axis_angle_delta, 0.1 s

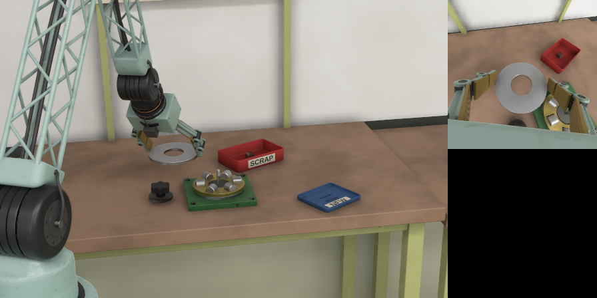R 788 180 105, 64 16 -75, 24 -97 -1, 144. Base. Camera -859 -988 871, 80 48 -36, 51 -86 -3

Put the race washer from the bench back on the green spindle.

position: -0.6 -4.9 1.0; rotation: -0.14 0.13 -0.98 4.2; gripper: 13.4
base: 0.0 0.0 0.0
